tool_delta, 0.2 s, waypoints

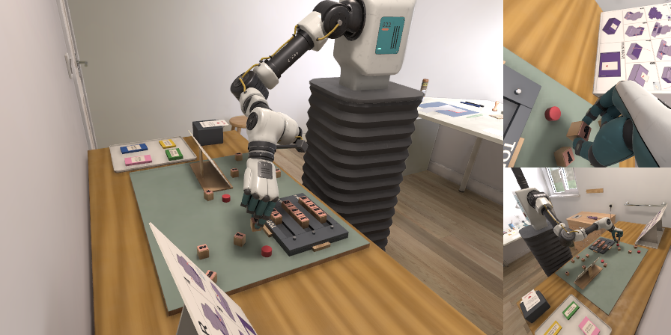R 19 438 625, -26 96 -5, 20 0 -98, 9, tips 16 29 124, 15 62 125, 7 45 63, -10 42 56, -22 42 51. Base. Camera 534, 1 44 90, 100 -2 0

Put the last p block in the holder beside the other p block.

R514491496507500529491t502514496i502487496m500500501r500500500l501500500 B499500500
